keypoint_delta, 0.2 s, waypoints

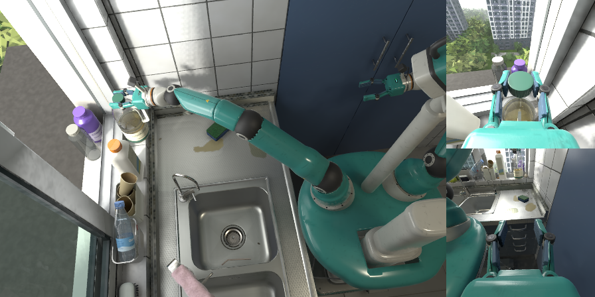R 483 1079 802, -98 21 -6, -6 0 100, 52. L -446 970 723, -97 22 12, 12 0 99, 40. Camera 2125, -5 88 47, 100 6 0

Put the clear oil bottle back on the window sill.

R501499501501501498500502498 L500500500503500523498500479
